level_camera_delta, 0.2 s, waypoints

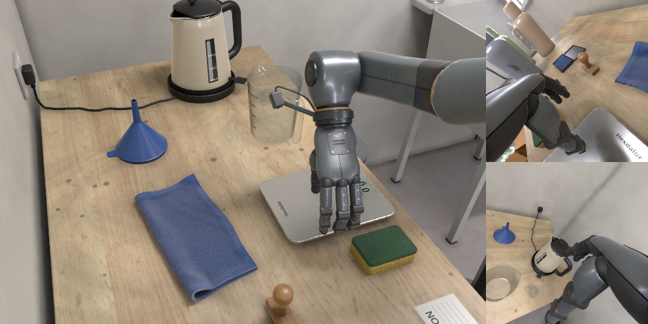R 126 232 993, 0 100 0, -91 0 42, 96, tips 17 -13 122, 29 106 123, 6 107 125, -18 107 121. L 136 571 573, -1 100 -3, -13 2 99, 79, tips 17 1 124, 28 -95 125, 6 -95 125, -17 -95 121. Camera 657, 0 64 77, 100 0 0

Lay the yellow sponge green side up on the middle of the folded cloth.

R501500500500500500500 L549503479502487500500t500500500i500500500m500500500r500500500
